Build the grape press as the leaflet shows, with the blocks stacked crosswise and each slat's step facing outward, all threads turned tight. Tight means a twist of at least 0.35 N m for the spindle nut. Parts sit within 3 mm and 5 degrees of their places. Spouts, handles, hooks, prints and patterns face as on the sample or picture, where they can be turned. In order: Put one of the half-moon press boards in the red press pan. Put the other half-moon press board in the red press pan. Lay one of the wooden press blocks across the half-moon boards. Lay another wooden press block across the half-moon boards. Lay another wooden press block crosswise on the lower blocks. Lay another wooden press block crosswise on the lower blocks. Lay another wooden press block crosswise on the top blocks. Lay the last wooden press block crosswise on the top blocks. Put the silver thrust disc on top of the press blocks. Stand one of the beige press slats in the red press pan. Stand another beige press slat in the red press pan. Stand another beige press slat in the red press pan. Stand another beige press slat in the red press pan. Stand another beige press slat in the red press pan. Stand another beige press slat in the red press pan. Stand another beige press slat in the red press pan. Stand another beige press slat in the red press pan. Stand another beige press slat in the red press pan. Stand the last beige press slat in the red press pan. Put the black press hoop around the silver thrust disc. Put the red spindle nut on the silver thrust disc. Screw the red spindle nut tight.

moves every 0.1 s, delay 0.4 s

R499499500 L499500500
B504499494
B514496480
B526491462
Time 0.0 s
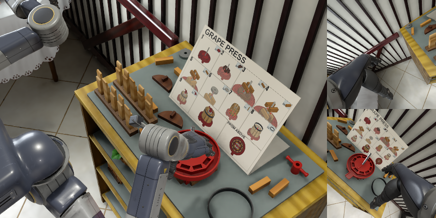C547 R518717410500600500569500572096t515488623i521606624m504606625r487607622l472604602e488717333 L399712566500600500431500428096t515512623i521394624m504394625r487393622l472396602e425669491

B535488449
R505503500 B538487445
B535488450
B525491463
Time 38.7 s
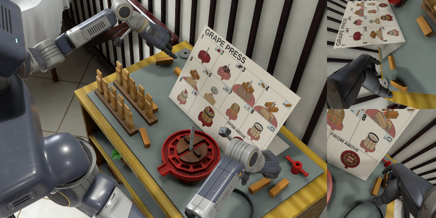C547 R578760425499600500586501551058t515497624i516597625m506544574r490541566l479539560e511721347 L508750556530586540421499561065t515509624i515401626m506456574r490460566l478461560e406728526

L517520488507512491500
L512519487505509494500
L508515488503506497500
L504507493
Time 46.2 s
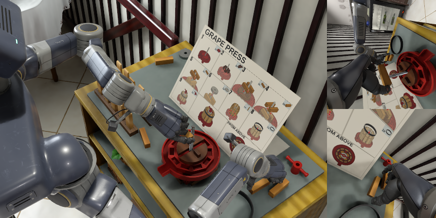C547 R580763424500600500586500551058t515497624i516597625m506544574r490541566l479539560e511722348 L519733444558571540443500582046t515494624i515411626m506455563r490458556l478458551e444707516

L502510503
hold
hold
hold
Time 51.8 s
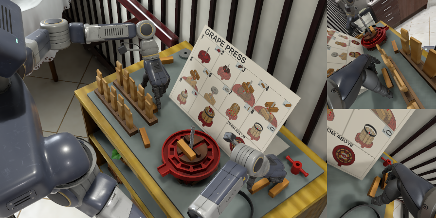C547 R579763424500600500586500551058t515497624i516597625m506544574r490541566l479539560e510722348 L494763511485598491448500585067t515509624i515398625m506456574r491460566l479461559e415709533

L516485487499488501500t500489500i500512500
L519488484499484501500t500492499i500509499
L520491483499482501500t500501500i500499500e505495500
L519492484499482501500t500494500i500506500m500500499r500500499l500500499
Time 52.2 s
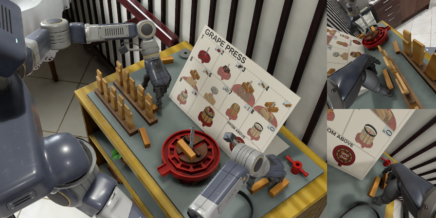C547 R579763424500600500586500551058t515497624i516597625m506544574r490541566l479539560e511722348 L496760509485598490443500582055t515501625i515406626m506456574r491460566l479461559e415709533

L518493484498482501500t499497500i500504500m500500501r499500500l500500501
L517494484498482501500t499498500i500503500
L516494484498482500500i500500499m500500501r500500501l500500501
L515493484499481500500t500496500i500506500m500500499r500500499l500500499e506493500
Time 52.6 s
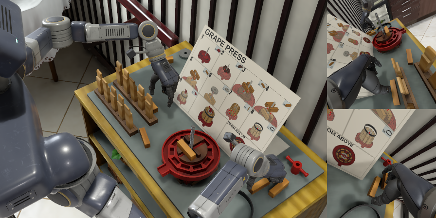C547 R580763424500600500586500551058t515497624i516597625m506544574r490541566l479539560e511722348 L505756502486598485424500565046t515495625i515412626m506456574r491460566l479461559e417707533

L513493483499481501500t500499500i500501500r501500500l501500500e506488501
L512494481498482501500t501498499i500499500r500500501e507489500
L510494480498482500500r500500501e506490500
L509493480498482500500m500500501e507487500
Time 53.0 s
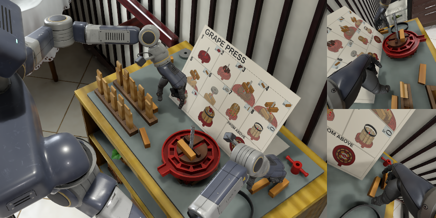C547 R580763424500600500586500551058t515497624i516597625m506544574r490541566l479539560e511722348 L513753494490597479409500542040t514492625i515418625m506456575r490460566l478461560e419705533

L507493479498482500500
L505494478498481500500
L504494477498481500500
L502493476498482499500
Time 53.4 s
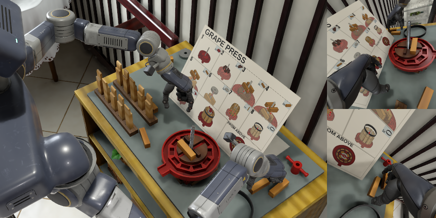C547 R580763424500600500586500551058t515497624i516597625m506544574r490541566l479539560e510722348 L518750486495597474401500516038t515490624i515417625m506456574r490460566l479461560e422699533

L500493476498482499500e514492494
L499494475497481500500e518495491
L499494474497481500500e520498489
L499494473498481499500e523500486
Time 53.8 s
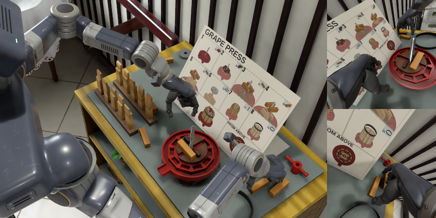C547 R580763424500600500586500551058t515497624i516597625m506544574r490541566l479539560e510722348 L521748476503596472401500489038t515490624i515417625m506456575r490460566l479461560e427694532

L499495473498481499500
L498497472498483499500
L498501476499487499500
L498505483499492499500
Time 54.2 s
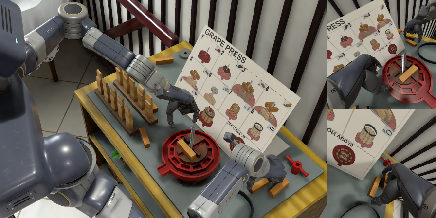C547 R580763424500600500586500551058t515497624i516597625m506544574r490541566l479539560e510722348 L521745465512595471407500462038t515490624i515417625m506456575r490460566l479461560e435692527

L499505492
L498502498500499500500
hold
hold
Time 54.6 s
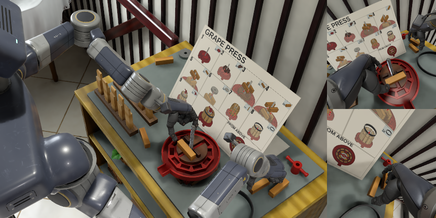C547 R580763424500600500586500551058t515497624i516597625m506544574r490541566l479539560e511722348 L521746454519594472417500445038t515490624i515417625m506456575r490460566l479461560e444695519

L498508499
L497516498e500506499
L496517499
L496514499
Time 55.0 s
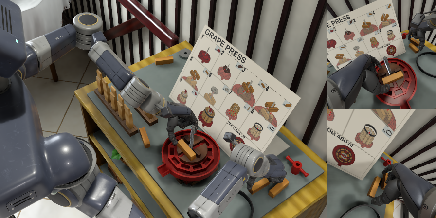C547 R580763424500600500586500551058t515497624i516597625m506544574r490541566l479539560e511722348 L521746454519594472417500444038t515490624i515417625m506456575r490460566l479461560e445695519

L495508498
L494502497
L494499497
L494499497
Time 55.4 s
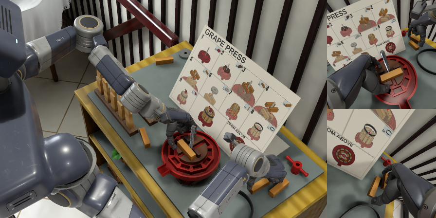C547 R580763424500600500586500551058t515497624i516597625m506544574r490541566l479539560e511722348 L520753453519594472417500444038t515490624i515417625m506456575r490460566l479461560e445699518

hold
hold
hold
L498500500
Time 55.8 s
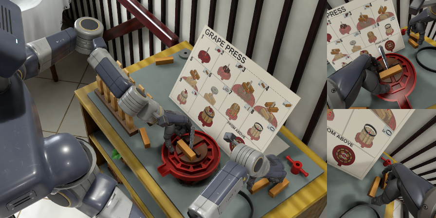C547 R580763424500600500586500551058t515497624i516597625m506544574r490541566l479539560e511722348 L518754452519594472417500444039t515490624i515417625m506456575r490460566l479461560e445699518

hold
L501499501
L505499502
L508499502
L508499502
L507499501
L506499501e503497498
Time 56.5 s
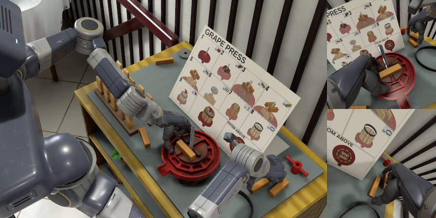C547 R580763424500600500586500551058t515497624i516597625m506544574r490541566l479539560e511722348 L519754452519594472417500444039t515490624i515417625m506456575r490460566l479461560e445700518

L504499502e502496499
L503500503
hold
hold
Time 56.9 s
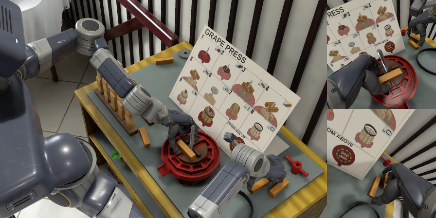C547 R580763424500600500586500551058t515497624i516597625m506544574r490541566l479539560e511722348 L522754452519594472417500444039t515490624i515417625m506456575r490460566l479461560e446699517

hold
hold
hold
hold
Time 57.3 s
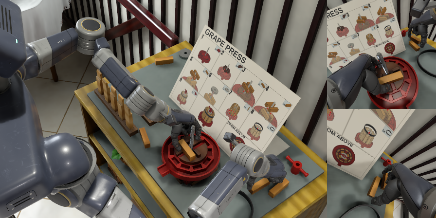C547 R580763424500600500586500551058t515497624i516597625m506544574r490541566l479539560e511722348 L524754453519594472417500444039t515490624i515417625m506456575r490460566l479461560e446699517

L498499501
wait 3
R499493500502500501500 L496499499t500508500i500492500
R499488499504500502500 L494497499t500516500i500484500
R499490498507500505500 L494493500t500517500i500485500
R498497498510500507500 L495489501i500490499
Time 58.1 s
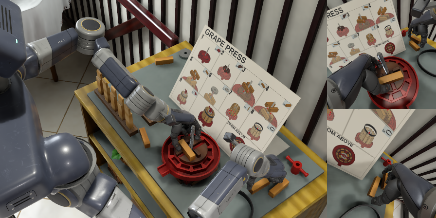C547 R580763424500600500586500551058t515497624i516597625m506544574r490541566l479539560e511722348 L524754453519594472417500444039t515490624i515417625m506456575r490460566l479461560e446699517

R499505498509500505500 L496484503
R499509499505500502500e496505499 L496480506
R499507500 L493482520e487489513
L490486534e475491522
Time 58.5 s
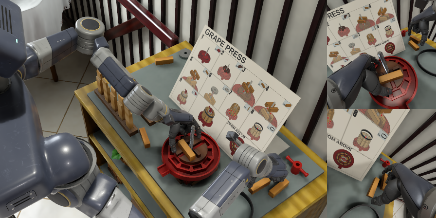C547 R580760424496600506586500551058t515497624i516597625m506544574r490541566l479539560e510722347 L522753453519594472417500444061t515504624i515402625m506456575r490460566l479461560e446698517

R498499501500500500500 L487490545e467493525
L486492550500501501500e462492526
L487493551502503502500e463491522
L488493550503504502500e464491518
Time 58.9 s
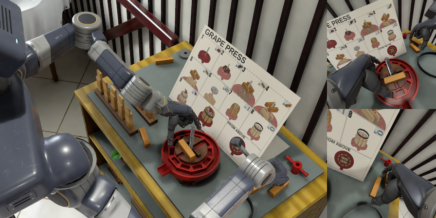C547 R580762424491599515586500551058t515497624i516597625m506544574r490541566l479539560e508724346 L520745459519594472417500444067t515509624i515398625m506456575r490460566l479461560e439694524

L488493550503505502500e464492515
L488494551504505502500e466492512
L488494551504505502500e468490510
L488494551504506502500e472492507
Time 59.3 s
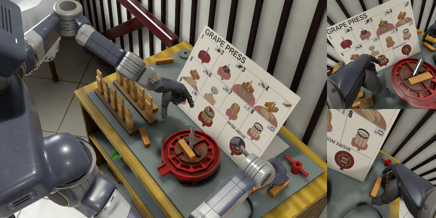C547 R579763424491599515586500551058t515497624i516597625m506544574r490541566l479539560e508724346 L515742481517595473416500446067t515509624i515398625m506456575r490460566l479461560e423690534

L488494550504506502500e474495506
L488493550505506502500e478497504
L487494550505506502500e481499503
L487494550505506502500e485501502
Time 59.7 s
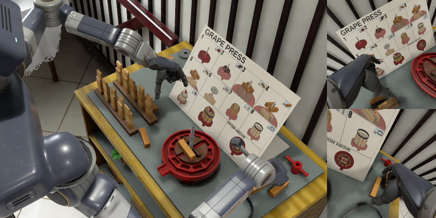C547 R579763424491599515586500551058t515497624i516597625m506544574r490541566l479539560e508724346 L511739503512597477412500453067t515509624i515398625m506456575r490460566l479461560e409686538

L488494550505506502500e489502501
L488494549505506502500e491502501
R499499500 L489497550505506502500e494505500
L491501550505506502500e502507500
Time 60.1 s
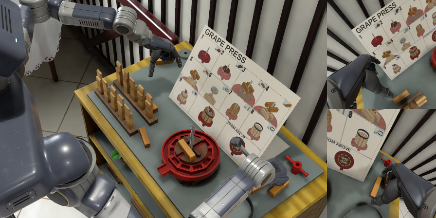C547 R579762424491599515586500551058t515497624i516597625m506544574r490541566l479539560e508724346 L506737525507598483408500461067t515509624i515398625m506456575r490460566l479461560e399685540

L494512547505506501500
L498522543505506501500
L504532534505505501500
L509539525505505501500
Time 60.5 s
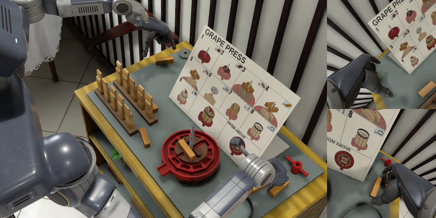C547 R579762424491599515586500551058t515497624i516597625m506544574r490541566l479539560e508724346 L502735548503599489405500469067t515509624i515398625m506456575r490460566l479461560e397687540

L510540516505504501500e522520494
L510536509504503500500e520515494
L508528505503502500500
L505520503
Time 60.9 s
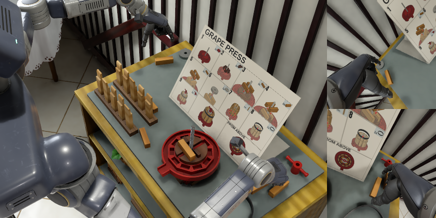C547 R579762424491599515586500551058t515497624i516597625m506544574r490541566l479539560e508724346 L502746565501600495403500477067t515509624i515398625m506456575r490460566l479461560e403696539

L502510502
hold
hold
hold
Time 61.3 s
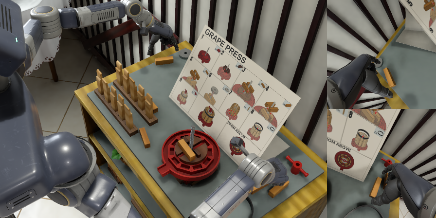C547 R579762424491599515586500551058t515497624i516597625m506544574r490541566l479539560e508724346 L507761570500600500402500481067t515509624i515398625m506456575r490460566l479461560e410702536

hold
hold
L500498498500501500500
hold
hold
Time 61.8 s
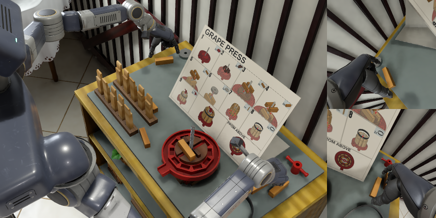C547 R579762424491599515586500551058t515497624i516597625m506544574r490541566l479539560e508724346 L507763570500600500402500481067t515509624i515398625m506456575r490460566l479461560e410703536

hold
R499509500
R499519500
R499520499
R499515499
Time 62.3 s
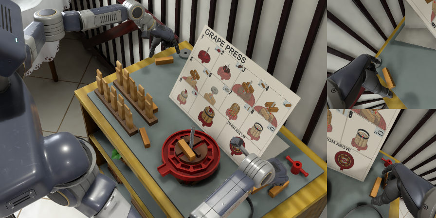C547 R579762424491599515586500551058t515497624i516597625m506544574r490541566l479539560e508724346 L507762570500600500402500482067t515509624i515398625m506456575r490460566l479461560e410702536

R499508499
hold
hold
hold
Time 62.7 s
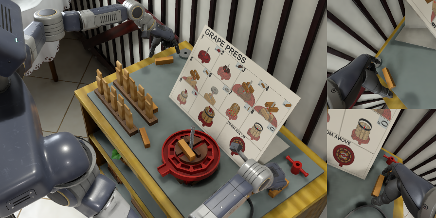C547 R579770424491599515586500551058t515497624i516597625m506544574r490541566l479539560e506727347 L507762570500600500402500482067t515509624i515398625m506456575r490460566l479461560e410702536

Rt500509500i500490500
Rt500503501i500496501
Rt500508501i500492501m500500499r500500499l500500499
Rt500504500i500495500m500500501r500499500l500499500
Rt500507499i500498499l500499500
Rt500500499m500499500
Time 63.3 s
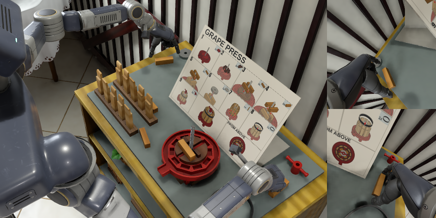C547 R579771424491599515586500551051t515502624i516591625m506544574r490541566l479539560e506728347 L507762570500600500402500482067t515509624i515398625m506456575r490460566l479461560e410702536

Rt500505501i500493501m500500497r500501498l501501498
Rt500510501i500486501r500500497
Ri500488501m500500497r500500497l501501497
Rt501515500i501487500m500500497r500500497
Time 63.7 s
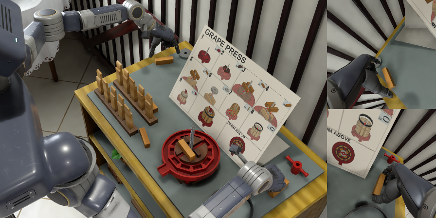C547 R579771424491599515586500551047t515504625i515589625m506544575r490540566l478538560e506728347 L507762570500600500402500482067t515509624i515398625m506456575r490460566l479461560e410702536

Rm500500497r500500497l501500498
Ri501487499m500500497r500500497l500500498
Rm500500497r500500497l500500498
hold
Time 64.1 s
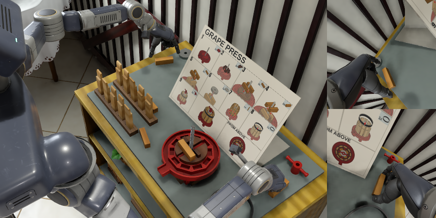C547 R579771424491599515586500551046t515504625i515587626m506544571r490540563l479539557e506728347 L507762570500600500402500482067t515509624i515398625m506456575r490460566l479461560e410702536

R499494500m500500497r500501497l500501498
R499483500
R497471502m500500497l500501498e508487497
R492461504e510483496
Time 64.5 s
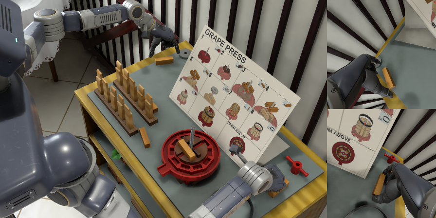C547 R579771424491599515586500551046t515505625i515587626m506544567r490540559l479540554e506728347 L507762570500600500402500482067t515509624i515398625m506456575r490460566l479461560e410702536

R486460508500498500500m500501498r500501499l500501499e509485498
R479467513500494500500e507489500
R477477515500489500500e506492501
R480487513500485500500r500502499
